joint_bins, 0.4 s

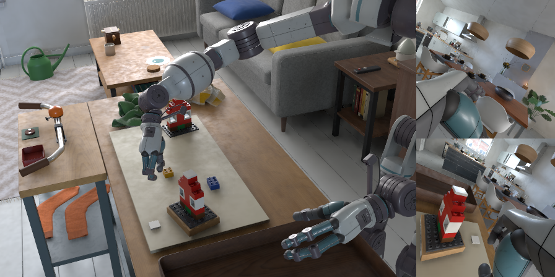R joints 54 62 -49 75 108 -46 -49, 740 -475 112, 10 16 -98, 76 62 18, 27, tips 24 26 133, 25 91 135, 8 55 93. L joints 28 25 -17 113 12 -41 83, 762 120 287, 57 -72 -39, -82 -53 -22, 119, tips 21 14 152, 30 -130 154, 6 -130 154. Torso joints 546. Base. Camera 1413 650 1030, -53 -67 -52, -77 64 -4

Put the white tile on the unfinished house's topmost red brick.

157 95 119 91 114 79 84 56 128 128 128 128 128 128 128 128 128 128 128 128 128 128 128 128 255 128 128 128 128 128 128 128 128 128 128 128 128 128
